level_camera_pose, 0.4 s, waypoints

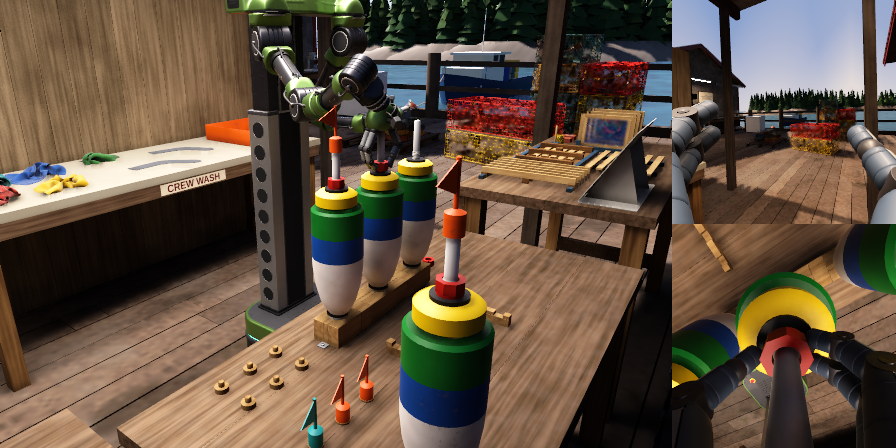R 114 302 1311, 0 100 0, -88 0 -48, 35, tips 0 -26 146, 12 26 146, -12 26 147. L 262 255 2338, 22 -38 90, 98 12 -18, 108, tips 0 63 145, 12 -62 147, -12 -62 146. Base. Camera 726, 0 34 94, 100 1 0
R529576578500600500412500452035t500500500i500500500m500500500 L566564835522462590598512482108t500500500i500500500m500500500 B500500500

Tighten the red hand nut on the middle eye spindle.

R528576577500600501406499534018t500516495i500487497m500488497 L565564835522462590598512482108t500501500m500499500
